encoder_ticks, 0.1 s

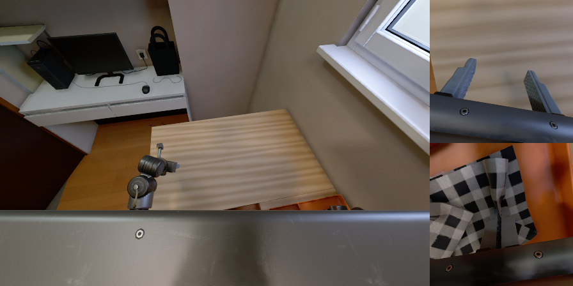R joints 3 0 91 88 -63 -87 -116, 176 -563 31, 10 0 -99, 99 -3 10, 3. L joints -10 0 0 118 -18 -83 8, 419 233 146, 42 -3 -91, -17 -98 -5, 70. Torso joints 943. Base. Head 0 58. Camera 119 0 844, 53 0 -85, 0 -100 0
2084,2053,3086,3055,1326,1057,728,3,1929,2053,2051,3395,1840,1105,2137,70,943,0,0,2048,2048,2709

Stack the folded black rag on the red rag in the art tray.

2163,2051,3260,3055,1261,1057,620,4,1929,2055,2049,3395,1841,1106,2139,70,943,0,0,2048,2048,2709
